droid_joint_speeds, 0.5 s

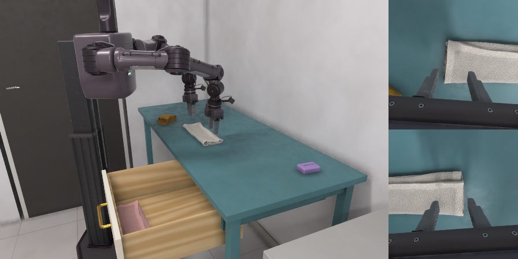R joints 90 3 -108 69 -67 12 -48, 510 43 899, -5 12 -99, 42 -90 -13, 50. L joints 101 72 -122 119 -62 -4 -21, 390 290 900, 5 -12 -99, 42 -90 13, 50. Torso joints 773. Base. Camera 495 -1277 1383, -6 94 -35, 100 5 -3

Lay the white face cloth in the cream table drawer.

[0.00, 0.00, 0.00, 0.00, 0.00, 0.00, 0.00, 0.55, 0.00, 0.02, 0.00, -0.03, 0.00, 0.01, -0.06, 0.54, 0.000, 0.000, 0.000, 0.000]
